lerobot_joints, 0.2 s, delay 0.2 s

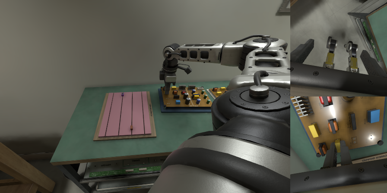R joints 67 90 -80 88 -89 78 -42, 349 -549 868, 0 0 -100, -64 77 0, 10. L joints 105 37 -91 111 -76 93 -106, 388 113 1022, 0 0 -100, 0 -100 0, 110. Torso joints 390. Base. Head -50 40. Camera 95 -65 1273, 49 -59 -64, -77 -64 0
{"right_j1.pos": 67.4, "right_j2.pos": 90.1, "right_j3.pos": -79.9, "right_j4.pos": 88.1, "right_j5.pos": -89.4, "right_j6.pos": 77.5, "right_j7.pos": -41.9, "right_grip.pos": 9, "left_j1.pos": 105.2, "left_j2.pos": 36.8, "left_j3.pos": -90.9, "left_j4.pos": 110.8, "left_j5.pos": -75.7, "left_j6.pos": 93.4, "left_j7.pos": -105.6, "left_grip.pos": 100, "t1.pos": 389.9, "forward.pos": 0.0, "left.pos": 0.0, "turn_left.pos": 0.0, "pan.pos": -50.1, "tilt.pos": 39.6}

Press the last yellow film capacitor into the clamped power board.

{"right_j1.pos": 65.2, "right_j2.pos": 88.6, "right_j3.pos": -81.4, "right_j4.pos": 86.2, "right_j5.pos": -89.1, "right_j6.pos": 74.0, "right_j7.pos": -42.5, "right_grip.pos": 0, "left_j1.pos": 105.1, "left_j2.pos": 36.0, "left_j3.pos": -91.0, "left_j4.pos": 110.0, "left_j5.pos": -75.7, "left_j6.pos": 93.5, "left_j7.pos": -105.6, "left_grip.pos": 100, "t1.pos": 389.6, "forward.pos": 0.1, "left.pos": -0.1, "turn_left.pos": 0.0, "pan.pos": -50.1, "tilt.pos": 39.6}
